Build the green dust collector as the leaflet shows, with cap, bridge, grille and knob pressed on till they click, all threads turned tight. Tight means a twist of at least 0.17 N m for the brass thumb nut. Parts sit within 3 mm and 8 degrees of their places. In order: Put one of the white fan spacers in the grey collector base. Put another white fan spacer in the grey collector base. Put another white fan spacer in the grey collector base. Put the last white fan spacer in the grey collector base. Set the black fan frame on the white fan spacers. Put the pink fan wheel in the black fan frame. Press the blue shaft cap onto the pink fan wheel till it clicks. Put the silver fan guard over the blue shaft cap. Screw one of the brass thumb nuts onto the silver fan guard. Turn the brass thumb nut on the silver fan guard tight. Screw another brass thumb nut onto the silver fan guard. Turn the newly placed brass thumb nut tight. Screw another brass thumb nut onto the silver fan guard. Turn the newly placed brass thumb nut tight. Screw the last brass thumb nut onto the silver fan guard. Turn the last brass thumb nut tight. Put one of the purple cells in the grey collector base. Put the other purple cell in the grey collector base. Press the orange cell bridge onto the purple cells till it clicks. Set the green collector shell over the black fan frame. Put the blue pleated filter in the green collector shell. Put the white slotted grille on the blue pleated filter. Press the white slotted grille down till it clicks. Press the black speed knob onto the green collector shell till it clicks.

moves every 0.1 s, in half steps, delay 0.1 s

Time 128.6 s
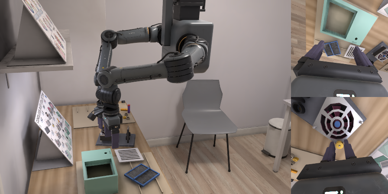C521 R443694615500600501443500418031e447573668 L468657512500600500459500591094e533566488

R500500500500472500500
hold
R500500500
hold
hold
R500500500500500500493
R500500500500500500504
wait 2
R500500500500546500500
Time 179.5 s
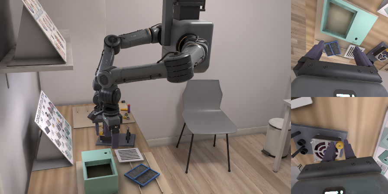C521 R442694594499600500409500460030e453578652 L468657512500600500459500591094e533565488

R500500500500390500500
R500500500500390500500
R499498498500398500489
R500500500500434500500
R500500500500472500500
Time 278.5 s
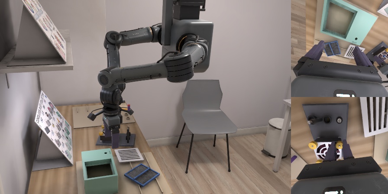C521 R463694594500600501515501401023e455572647 L468657512500600500458500591094e533565488

R500496500500588500500
R500496500500600500500
R500496500500600500500
R500496500500602500500
R500496500500602500500
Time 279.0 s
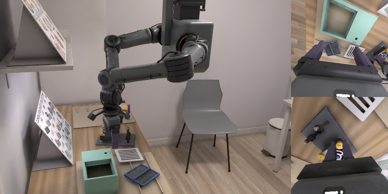C521 R463694594500600501439501421023e454581653 L468657512500600500458500591094e533565488

R500496500500602500500
R500496500500602500500
R501496502500602500500
R501496502500602500500
R501496502500602500500
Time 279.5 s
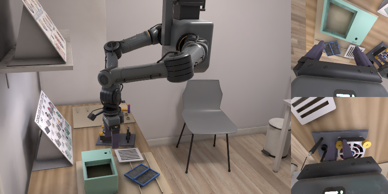C521 R463694594500600500400500497023e454589657 L468657512500600500458500591094e533565488

R501498502500602500500
R501498502500600500500
R501496502500600500500
R501496502500602500500e502510504
R501496502500602500500e498494496
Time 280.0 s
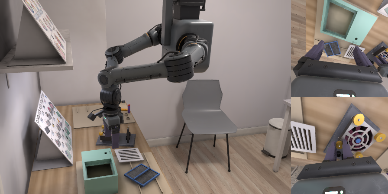C521 R463694594500600500441500581023e455597662 L468657512500600500458500591094e533565488

R501496502502602499500e499496498
R500496500500602500500e500500500
R500496500500602500500e500502500
R500496500500602500500e499496498
R500496500500602500500e499498498
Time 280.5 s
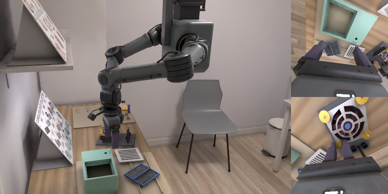C521 R463694594500600500534500594023e455598662 L468657512500600500459500591094e533565488

R500496500500602500500e499498498
R500496500500602500500e498494496
R500496500500602500500e500498496
R500496500500602500500e499496498
R500498500500602500500
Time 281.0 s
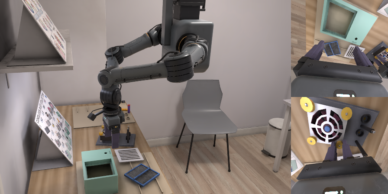C521 R463694594500600500597500525022e455597661 L468657512500600500459500591094e533565488

R500498500500604500500e500502500
R500498500500598500500
R500498500500562500490e501504502
R500498500500524500490
R500498500500506500490
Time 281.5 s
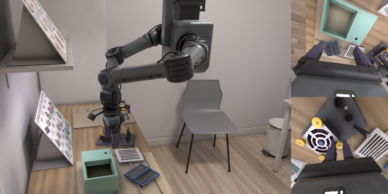C521 R463694594500600500584500445023e455598661 L468657512500600500458500591094e533565488

hold
hold
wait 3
R500498500500540500500e498492496
R500498500500572500500
R500498500500552500500
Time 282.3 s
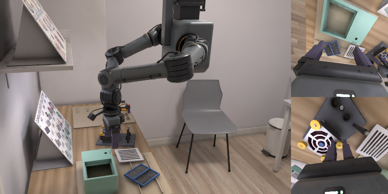C521 R463694594500600500576500435023e455597661 L468657512500600500458500591094e533565488

hold
hold
R500500500500504500504
hold
R498500501500502500500
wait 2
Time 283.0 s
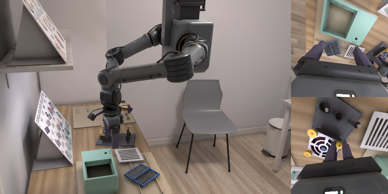C521 R463694594500600500559500419022e456599662 L468657512500600500459500591094e533565488

R498500501500502500512
hold
hold
R502500499
hold
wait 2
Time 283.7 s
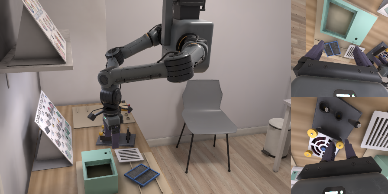C521 R463694594500600500559500419034e456599662 L468657512500600500458500591094e533565488

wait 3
R499500498500456500500e495482494
R499500498500414500500
R500500500500400500500
R501500502500406500500e493470486
R500500500500442500500
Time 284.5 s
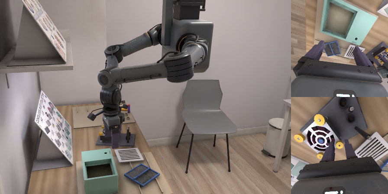C521 R463694594500600500594500466034e454594660 L468657512500600500459500591094e533565488

R500500500500480500500
hold
R501500502500500500466
R500500500
hold
hold
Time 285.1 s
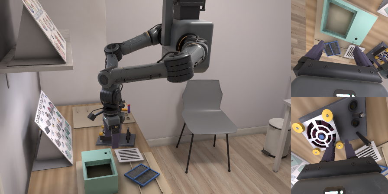C521 R463694594499600500599501484034e454591659 L468657512500600500459500591094e533565488

hold
hold
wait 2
R500500500500540500500
R500500500500578500500
R500500500500594500500
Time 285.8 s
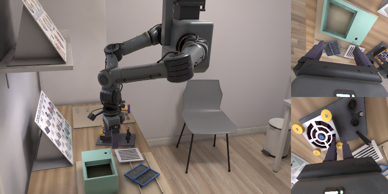C521 R463694594500600500594501465023e454594660 L468657512500600500458500591094e533565488

R500500500500594500500e506522508
R500500500500594500500
R499500498500586500500
R500500500500554500500
R500500500500522500500
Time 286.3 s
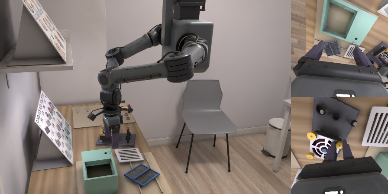C521 R463694594500600501544501410023e456600662 L468657512500600500458500591094e533565488

hold
hold
R500500500500502500511
hold
hold
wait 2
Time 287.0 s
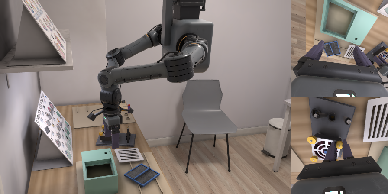C521 R463694594500600501536501407023e456600662 L468657512500600500459500591094e533565488

hold
hold
hold
R500480504
R501460515500496500500e480468514
R504462547500486500500e468450539
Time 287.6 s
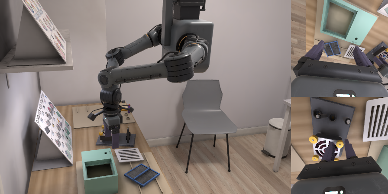C521 R463689596500600500536501407034e454597664 L468657512500600500458500591094e533565488

R510474585500476500500e467458571
R513488605499472498500e473472592
R513496610501472497500
R512496608502472499500
R512498608500470500500
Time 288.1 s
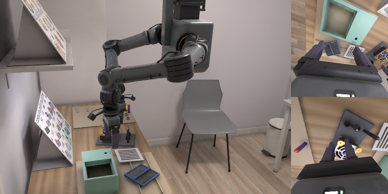C521 R466685622500600500558500419034e448590688 L468657512500600500459500591094e533565488

R512498608500470500500
R512498608500472500500e510480603
R512498606502472499500e515476600
R512498608502472499500e526478604
R512498608500470500500e539482612
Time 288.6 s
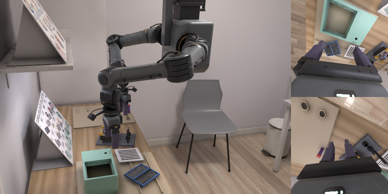C521 R469685649500600500577500436034e450586711 L468657512500600500458500591094e533565488

R512498608500470500500e554488614
R512498608500472500500
R514498607500472500500
R512498608502470499500
R513498605502472499500
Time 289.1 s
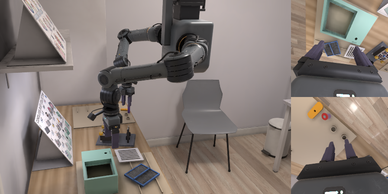C521 R473684679499600500591500460034e467581742 L468657512500600500459500591094e533565488

R510500587500476500500
R508504563500482500500
R502508535500490500500
R501510515
R500508504
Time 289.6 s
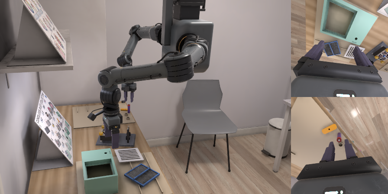C521 R475685697500600500597500475034e486576759 L468657512500600500458500591094e533565488

R500506500
hold
hold
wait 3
R498516501
R499532503
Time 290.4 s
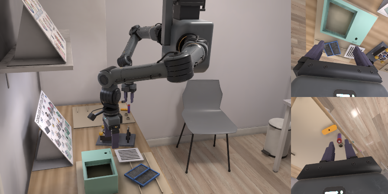C521 R475686697500600500597500475034e486576759 L468657512500600500459500591094e533565488

R501540502500498500500
R500540500e483510488
R499530498
R497514499
hold
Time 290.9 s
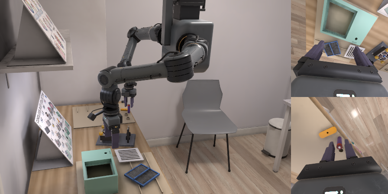C521 R475696698500600500597500476034e482579756 L468657512500600500458500591094e533565488

hold
R500500500500500500466
hold
hold
hold
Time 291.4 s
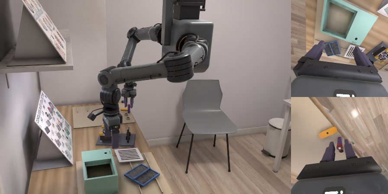C521 R475696698500600500597500476018e482579756 L468657512500600500459500591094e533565488

hold
hold
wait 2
R502480499
R501460493
R501450466
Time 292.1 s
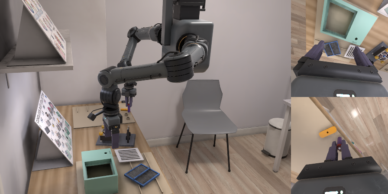C521 R475693697500600500597500476017e483579757 L468657512500600500458500591094e533565488

R503452436
R505472412
R506494401e410526411
R507504395e409526396
R507504395
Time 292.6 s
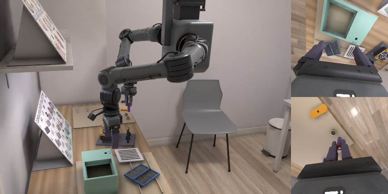C521 R476686677500600500597500476017e469581745 L468657512500600500458500591094e533565488

R508502397
R507502395
R505504396
R505504396e468518388
R508504397e477514388
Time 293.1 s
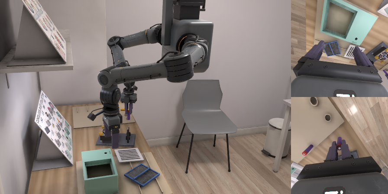C521 R478687648500600500597500476017e452589713 L468657512500600500459500591094e532565488

R506502398e482500386
R506502398e488490385
R504502402e498496395
R506504423e505504426
R505504448e507506452
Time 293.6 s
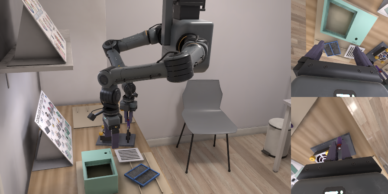C521 R480688620500600500597500476017e448590682 L468657512500600500458500591094e532565488

R502506472e505506475
R500506487e502504490
R500506496
hold
hold
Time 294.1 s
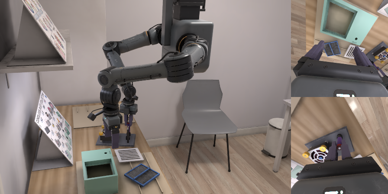C521 R480689615500600500597500476017e450591674 L468657512500600500459500591094e533565488

R500500500
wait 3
R500504500500502500500
R501508502
R501510502
R500508500
R500508500
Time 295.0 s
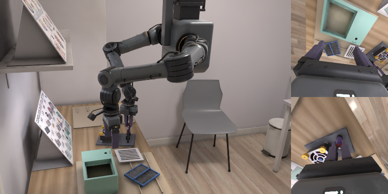C521 R480691615500600500597500475017e450592675 L468657512500600500458500591094e533565488

R500508500
hold
hold
hold
R500508500
R500516500
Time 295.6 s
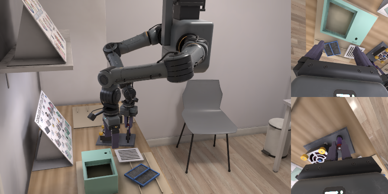C521 R480692615500600500597500475017e450593674 L468657512500600500458500591094e533565488

R500516500
R500508500
hold
R500500500
hold
hold
R500500500500500500511
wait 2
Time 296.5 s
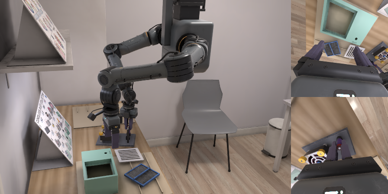C521 R480695615500600500597500475017e451595674 L468657512500600500459500591094e533565488

hold
hold
hold
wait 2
R500480500
R496456502500500500504
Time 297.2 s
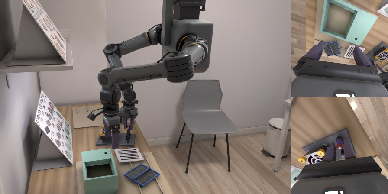C521 R480695615500600500597500475028e451595674 L468657512500600500458500591094e533565488

R481438516e480442517
R465432533e473418532
R443452551e479436560
R430480565e488462582
R423494573
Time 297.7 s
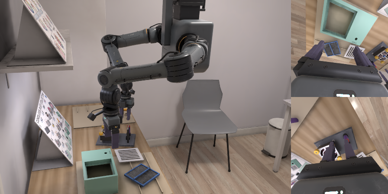C521 R472681621499600500597501475032e446581682 L468657512500600500459500591094e533565488

R422498571
R422500571
R422500571e513494583
R420502572e516494575
R427506569499500498500e515490560
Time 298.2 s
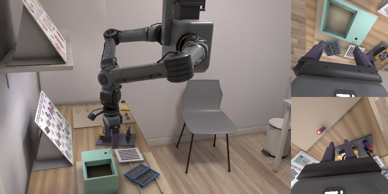C521 R449680643500600500597500475032e448576710 L468657512500600500458500591094e533565488

R447516550
R470528529
R488526511
R496518502
R500510500
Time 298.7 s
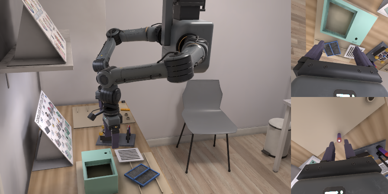C521 R439685653501600499597499475032e450577715 L468657512500600500458500591094e533565488

hold
hold
hold
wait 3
R500516500
R500534500501500502500
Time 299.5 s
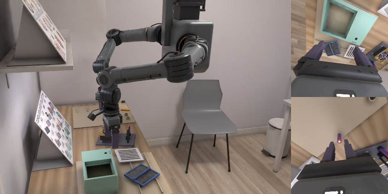C521 R439686653501600500597499475032e450577714 L468657512500600500459500591094e533565488

R502542499
R499540498
R500528500
R500514500
hold
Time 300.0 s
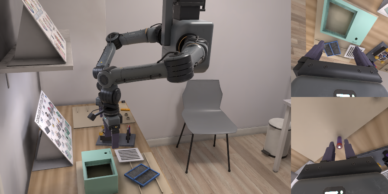C521 R439695653500600500597500475032e450583712 L468657512500600500458500591094e533565488

hold
R500500500500500500468
hold
hold
hold
